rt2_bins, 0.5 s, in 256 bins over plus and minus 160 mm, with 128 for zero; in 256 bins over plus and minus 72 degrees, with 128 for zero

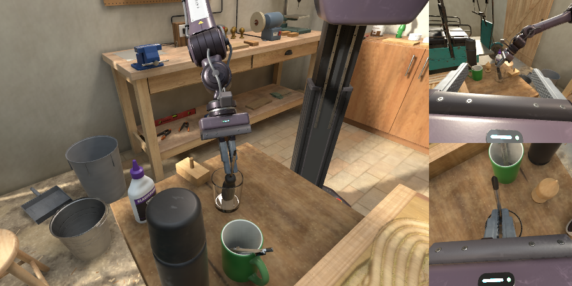R 517 -360 137, 52 22 -83, 37 -93 -1, 5. L 413 77 383, 24 -96 -10, -97 -25 2, 110. Camera 945 -322 486, -82 -14 -55, -16 99 -2

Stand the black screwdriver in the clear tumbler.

0 128 128 128 128 128 128 171 128 128 128 128 128 128 0
